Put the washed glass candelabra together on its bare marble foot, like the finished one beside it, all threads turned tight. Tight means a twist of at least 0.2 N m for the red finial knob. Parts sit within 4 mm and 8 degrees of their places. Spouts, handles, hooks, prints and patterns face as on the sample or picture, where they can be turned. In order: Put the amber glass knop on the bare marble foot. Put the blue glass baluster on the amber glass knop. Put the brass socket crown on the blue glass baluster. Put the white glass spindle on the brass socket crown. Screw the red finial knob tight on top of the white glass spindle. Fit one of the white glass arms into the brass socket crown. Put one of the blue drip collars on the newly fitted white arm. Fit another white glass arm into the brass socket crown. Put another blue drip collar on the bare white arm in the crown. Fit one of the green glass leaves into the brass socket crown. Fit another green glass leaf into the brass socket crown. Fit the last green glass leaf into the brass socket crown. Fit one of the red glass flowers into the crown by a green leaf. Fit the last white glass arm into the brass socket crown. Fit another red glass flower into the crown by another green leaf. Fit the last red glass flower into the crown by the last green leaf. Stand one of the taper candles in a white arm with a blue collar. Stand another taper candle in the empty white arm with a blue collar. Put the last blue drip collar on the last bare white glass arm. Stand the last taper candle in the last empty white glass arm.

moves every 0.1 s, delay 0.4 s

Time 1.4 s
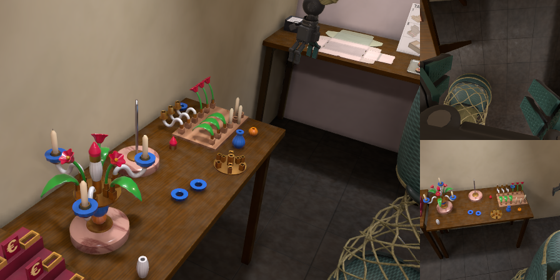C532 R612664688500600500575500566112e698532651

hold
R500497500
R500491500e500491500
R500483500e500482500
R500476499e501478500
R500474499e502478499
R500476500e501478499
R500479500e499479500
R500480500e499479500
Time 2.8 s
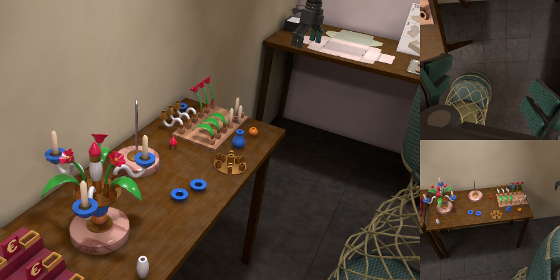C532 R612646688500600500575500566112e699516650

hold
hold
hold
B501500504
B505500512
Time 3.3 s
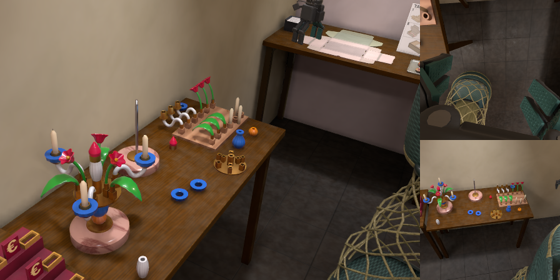C532 R612643688500600500575500566112e698510651

B509500523
R497501500 B513500534
B517501544
B520501552
R499500499 B523501559
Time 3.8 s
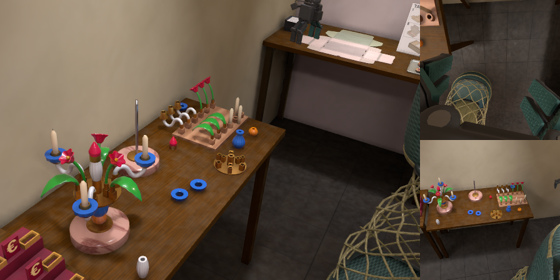C532 R608643686500600500573500568112e696510651

R499500499 B525502566
B528502573
B529502574
B530502576
R500499499 B530502578
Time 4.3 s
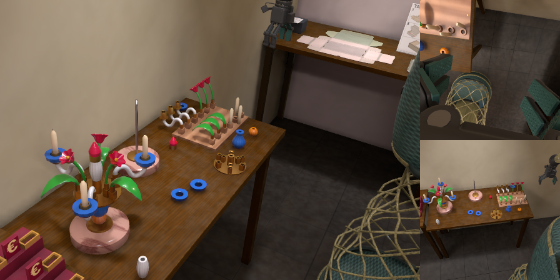C532 R575643669500600500559500581112e670511652

B530502576
B529502574
B527502570
B525502564
R502499500 B522502556
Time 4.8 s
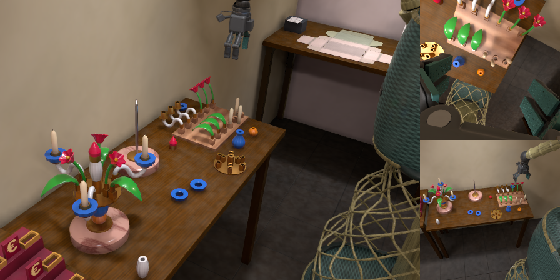C532 R532643632500600500533500594112e629511643

B519501548
R501499501 B515501539
B511501529
R502499501 B507501519
B503501509
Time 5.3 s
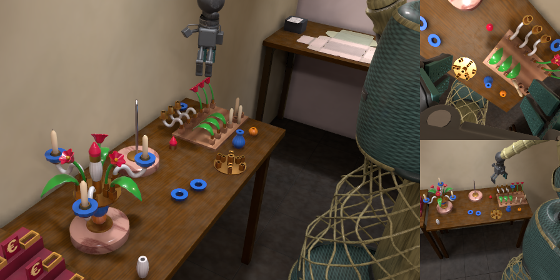C532 R505643591500600501509499600112e595511625

R501499502
hold
hold
hold
hold
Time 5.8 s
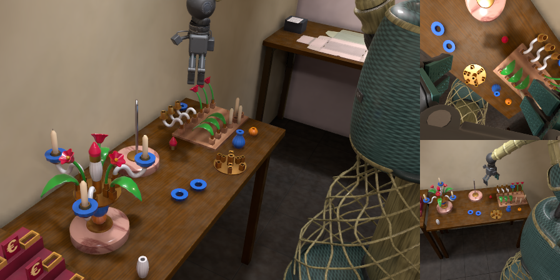C532 R499643578500600501501499600112e584510617

hold
R507503500500496498460 B500500500
R513507499500492496460
R520511498500488494460
R525513498501485492460
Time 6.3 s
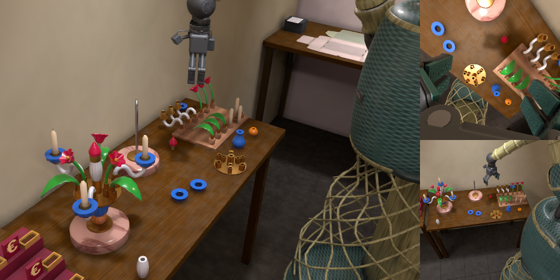C532 R499643578500600500501500600112e584510617

R527514498501484492478
R528514497501484491500
R527514498502484492500
R527514498503483492500
R527514498503483492500
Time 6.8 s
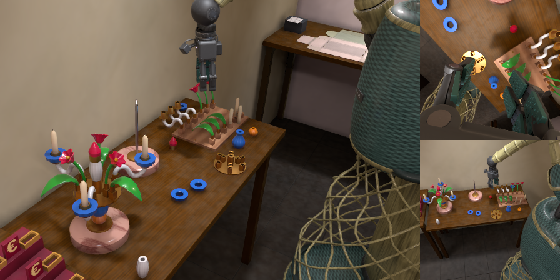C532 R509648578510599503480499598055e582512621

R528514498504484492500
R527514499505484492500e493506492
R527513499505484492500
R526514499505484493500
R527514499505484494500
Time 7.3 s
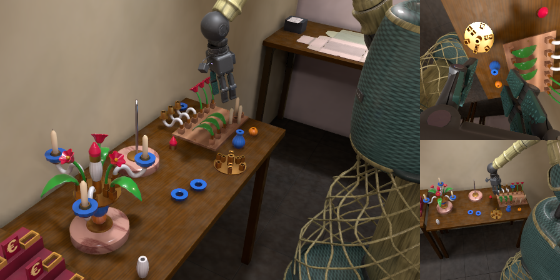C532 R524656578522597513451500587051e579515621

R527514500506484494500
R526515501506484494500
R525516503506483494500
R525516504507483495500
R525515504508484496500e497505471
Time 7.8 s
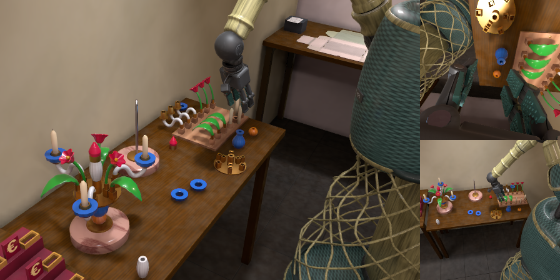C532 R539664578527591530426500568051e576517614

R525516505508484496500e497506470
R523518508507484496500
R521519510508484497500
R519518511508484498500e493514478
R519519513508483498500e483520494
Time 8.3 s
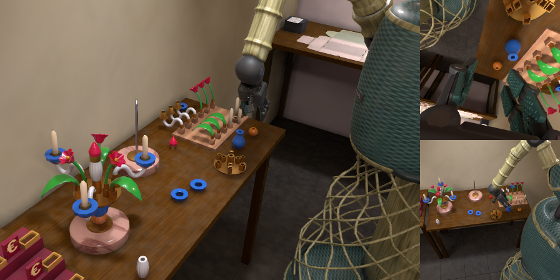C532 R553673580523583551409500541051e575520599

R516520516508483498500e478524500
R512520518508484499500e476527500
R510520518508484500500e474530502
R507519518508484500500e475532503
R503516517507487500500e478529506
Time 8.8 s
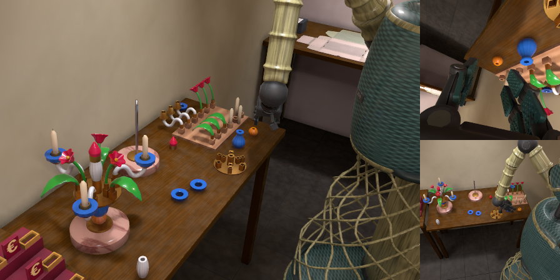C532 R563683587507573568401500511051e571527586

R500512513505491501500e482523509
R499506507502495501500e490513506
Re497504501
hold
hold
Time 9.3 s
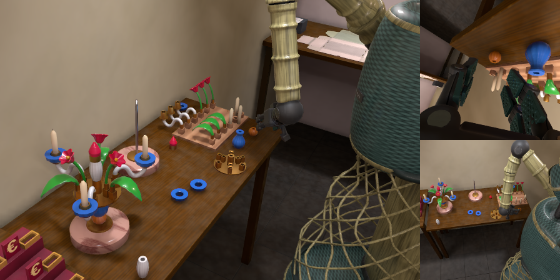C532 R566693597487563577401501483051e558542588

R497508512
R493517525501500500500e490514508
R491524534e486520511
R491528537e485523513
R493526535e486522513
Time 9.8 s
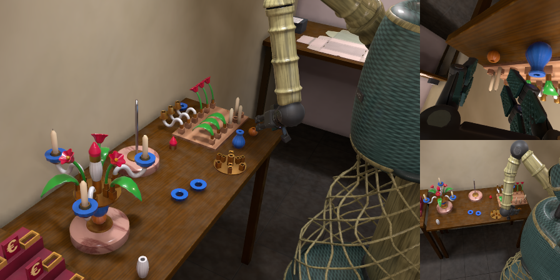C532 R566695599484562577402500480051e556546589

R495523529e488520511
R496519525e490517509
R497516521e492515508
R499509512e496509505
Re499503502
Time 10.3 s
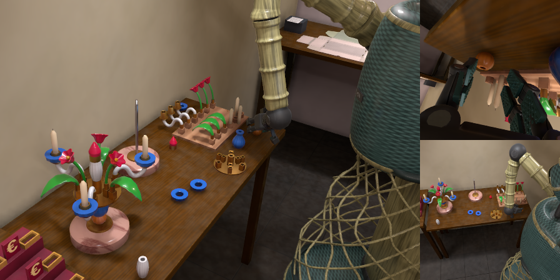C532 R561708617485561578402500481051e548556595

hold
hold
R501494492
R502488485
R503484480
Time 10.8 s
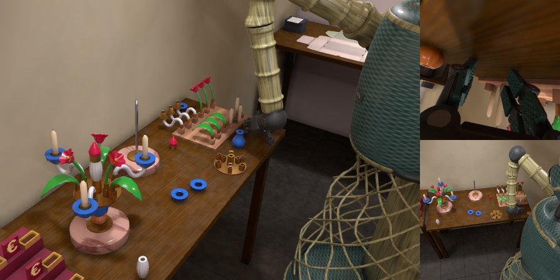C532 R560714624485561578402500480051e545563598

R504484479e508486493
R504486482500503500500e506488499
R505488486500508500500
R511486488500512500500
R517484489500515500500
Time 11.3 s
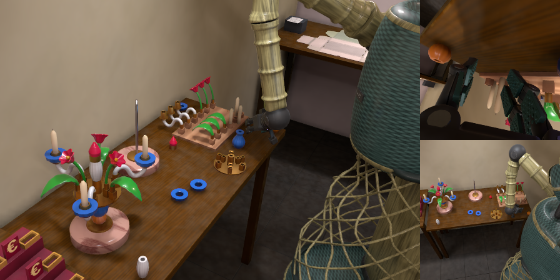C532 R561708617484561578402500480051e547558595

R522486495500517500500
R525490503500518500500e500496523
R524496512500518500500e498501527
R521502517500517499500e496505528
R515506515500514499500e495508524
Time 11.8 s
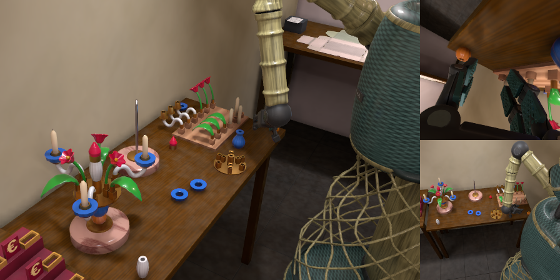C532 R567700610500561579400500500051e550552597

R509507511500510500500e495508518
R504504506501506500500
R501501502
R500500500500500500500
hold
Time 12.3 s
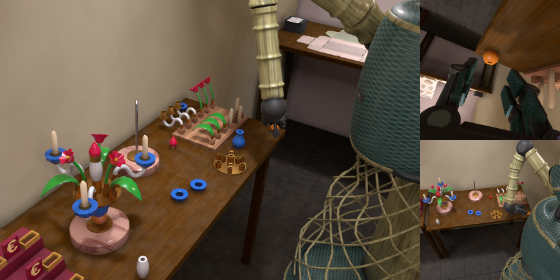C532 R578701617523562575404500529051e549552610

R500501501
R503508509
R506516518499500500500
R508520523e492516509
R509520524e492518509
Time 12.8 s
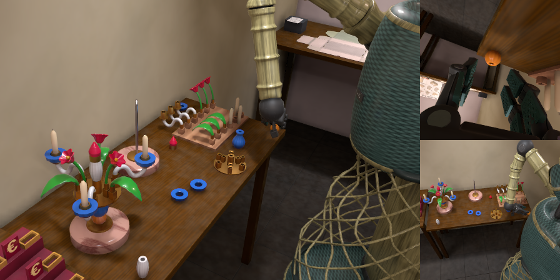C532 R578701618525561575405500532051e548553612

R508518521e493516506
R507514518e494514504
R504508510e497508502
R502503503e499503501
hold
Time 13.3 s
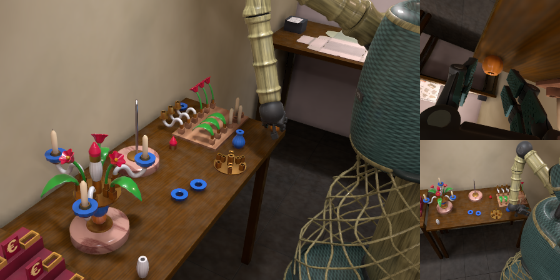C532 R582711629526562574405500532051e544560615

hold
R500499499500500500460
R500499500500500500460
R500500500500500500460
R500500500500500500490
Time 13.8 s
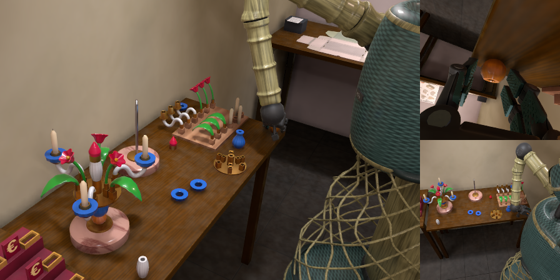C532 R583714633525562574405500532051e542564617

R500498500500500500490
R500489500500500500490
R498477498500499500500
R490466494500497500500e517466504
R480460490500496500500e521461505
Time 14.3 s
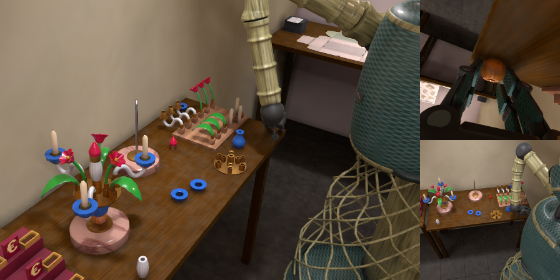C532 R583714633525562574405500532035e543564617

R471461485501496500500e521462503
R464464481501496500500
R460468479500495500500
R459470478500495500500e515479496
R459472478501495500500e512484496
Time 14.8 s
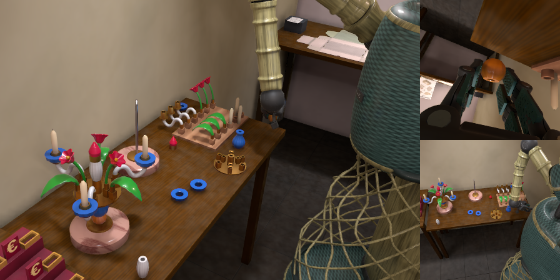C532 R577698629521562575404500527035e550549618

R458473478500495500500e510487495
R457473477500495500500e509488493
R458474477500495500500e507491492
R457474477500495500500e506493492
R458474478500495500500e505494491
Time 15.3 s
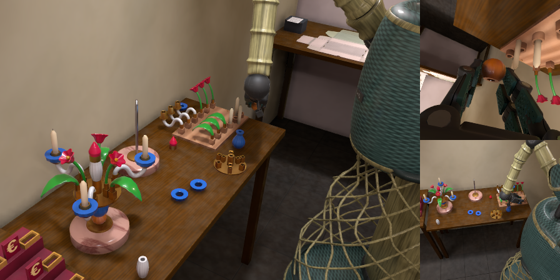C532 R555681617515562577402500519035e559535618

R458474478500495500500e504496490
R457474477501494501500e502498490
R457475477501494501500
R457475477500495500500
R457476478500495500500e498502489
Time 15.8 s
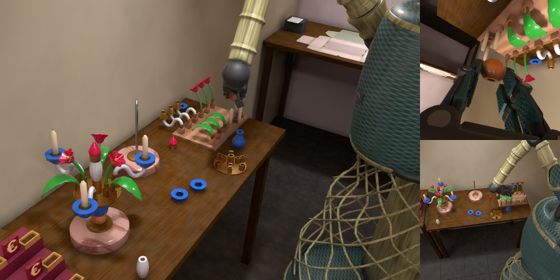C532 R532666604509562578401501510035e563530614

R457477478500495501500e497505489
R456478478500495501500e495507486
R455479477500494500500e494509485
R454480477500494500500e492511484
R454483478500495501500e491514482
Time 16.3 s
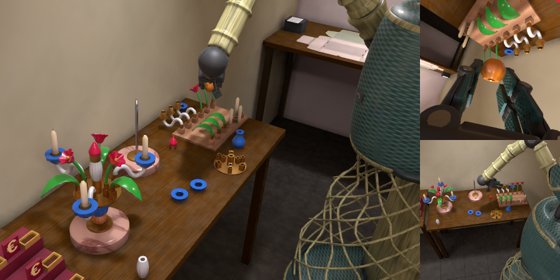C532 R509652590501562578400501501035e564530609

R453486478500495501500e489518481
R451489477501494501500e487522480
R450494477501494501500e485527479
R451500477500494501500e484531477
R454508480500494501500e484535478
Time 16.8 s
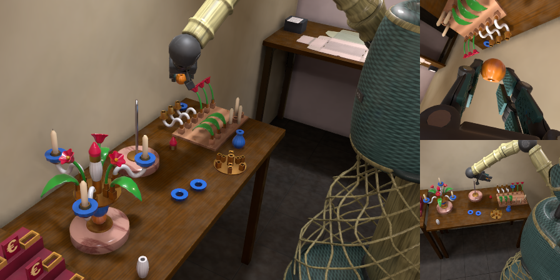C532 R484641577495563578400501492035e560536600

R460516483500495501500e484537479
R473522488500496501500e488530485
R486522494500496501500e492519492
R495514498
R500506500
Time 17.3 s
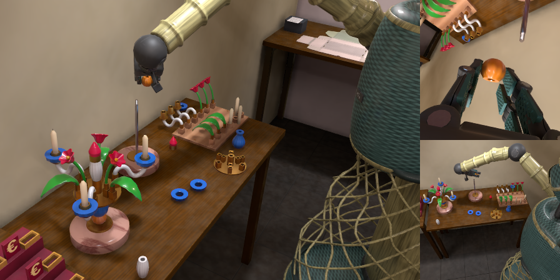C532 R459640564488562577401501483035e552552588

hold
hold
R500506502501501500500
R501512504
R500513503501500500500
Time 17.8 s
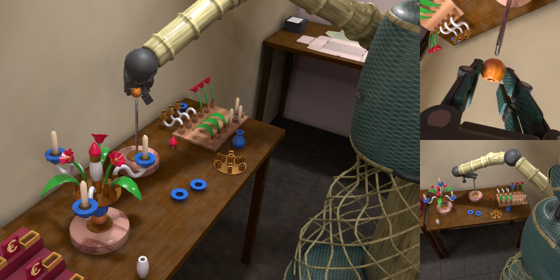C532 R453647561484562577402500479035e548562584

R500511501
R501517500
R501526500e493516500
R500533500
R500538502
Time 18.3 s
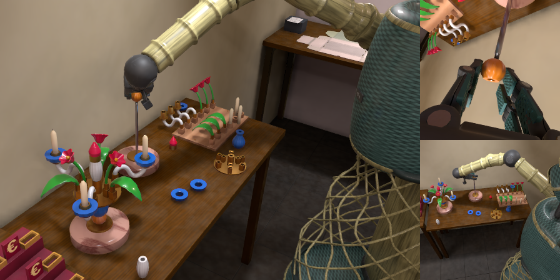C532 R453652562484561577402501480035e548564583

R501539501
R501539501e492525498
R500539501e492527499
R501539502
R501540501
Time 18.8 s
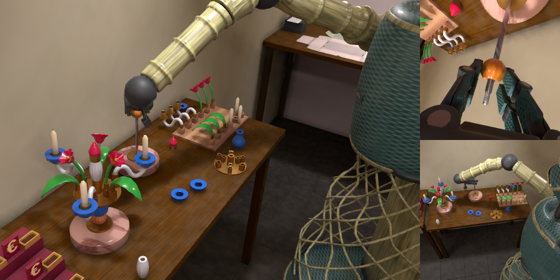C532 R453668562485561578402501480035e545572582

R501538501
R501537501
R501533501e495526499
R501524501
R501515501
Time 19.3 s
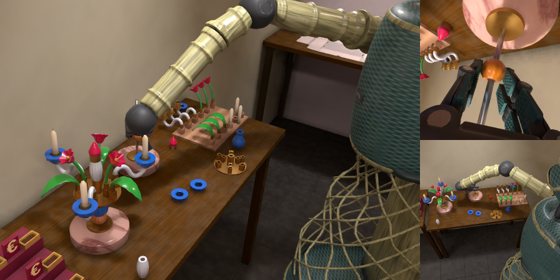C532 R453689562485561578402501480035e541587579

R500506501
R500502500
hold
hold
R501502500500500499512
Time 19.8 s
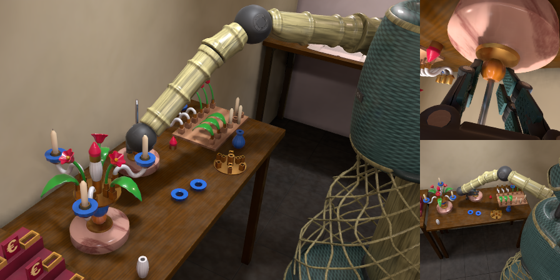C532 R453703562484561578402500480035e539598578

hold
hold
hold
R500499500
hold
hold
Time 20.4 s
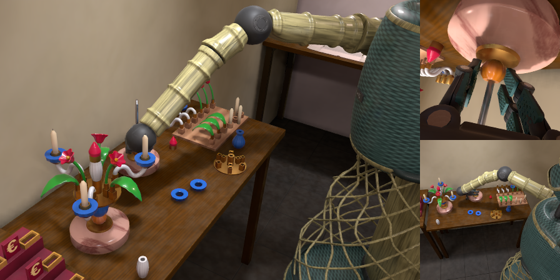C532 R453703562485561578402501480048e539599578

hold
hold
R502493491
R503486482e501498497
R504482478e500499500
R505482480e501496497
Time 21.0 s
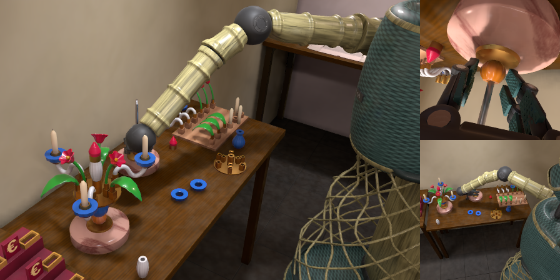C532 R453703562485561578402501480047e539599578

R511483487
R521483493
R534479498
R545477499e508453512
R551476498e510453513
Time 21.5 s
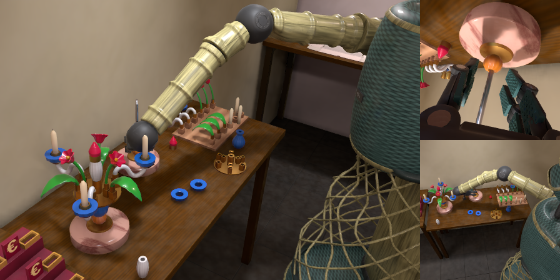C532 R456696553485561577402501480047e540598576

R553478497500501500500e511458510
R553480496e513461506
R553481495e513465504
R554483494e513469502
R555487492e513473500
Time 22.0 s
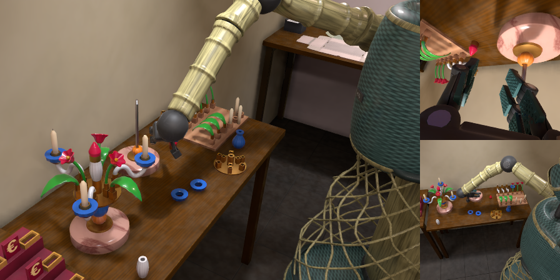C532 R478684552483561577402500479047e544576580

R555490492e513477498
R556492492e512479497
R557496494e511482496
R556500497e509486496
R555505503e505492500
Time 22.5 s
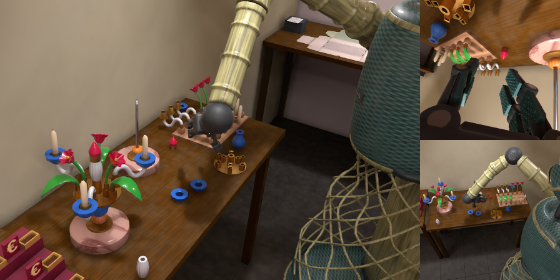C532 R507675550483561577402500479047e551557582

R554509510500502500500e494504515
R547514520e489509521
R537519529e492506516
R523519530e494505512
R510516524e494505510
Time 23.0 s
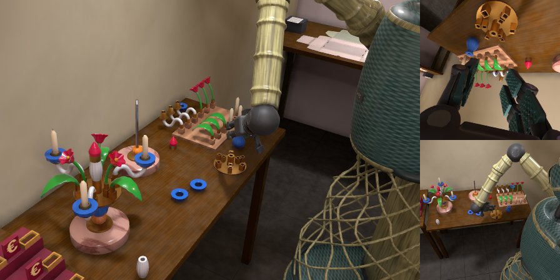C532 R538675550483561577402500479047e557548581

R503510514
hold
hold
hold
hold
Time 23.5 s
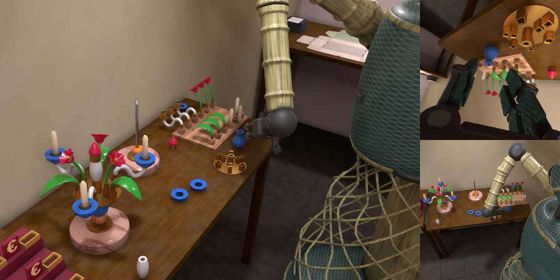C532 R551684564484561577402499480047e553551588

R498507509499500500516
R496515519
R494520526e492511513
R493523530e490514515
R494523530e491513514
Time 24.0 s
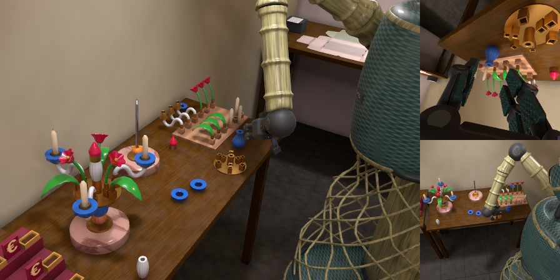C532 R551685565484562577402500480047e552551589

R495521528500499500500e492513513
R496519525
R497519523
R496518522
R496517522e494511511
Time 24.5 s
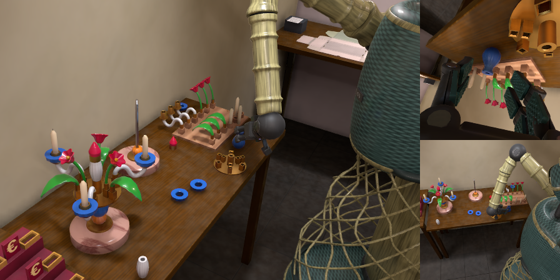C532 R547696580485562577402500480063e548557595

R496517523e493513514
R496518523
R497516520
R498513516
R499508510
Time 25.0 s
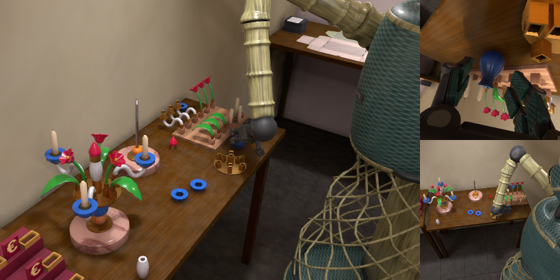C532 R544707593484562577402500480063e544563600

hold
hold
hold
hold
R500499500500500500460
